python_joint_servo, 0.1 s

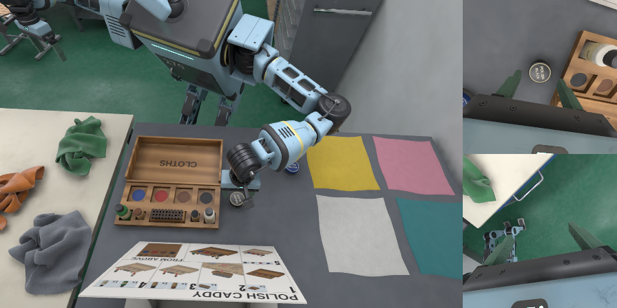R joints -56 83 110 124 104 -110 30, 323 -468 204, 0 0 -100, 0 -100 0, 110. L joints 109 74 -80 110 87 -91 61, 458 410 66, 0 0 -100, 42 -91 0, 72. Torso joints 360. Base. Camera 752 496 770, -50 -21 -84, -45 89 4
right.servo_j([-0.980, 1.451, 1.927, 2.172, 1.810, -1.916, 0.522])
right.gripper.move(0.110)
left.servo_j([1.902, 1.291, -1.390, 1.918, 1.514, -1.582, 1.059])
left.gripper.move(0.072)
torso.move(0.360)
base.move(0.000, 0.000, 0.000)

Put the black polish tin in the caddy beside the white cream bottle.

left.servo_j([1.881, 1.289, -1.397, 1.915, 1.499, -1.559, 1.059])
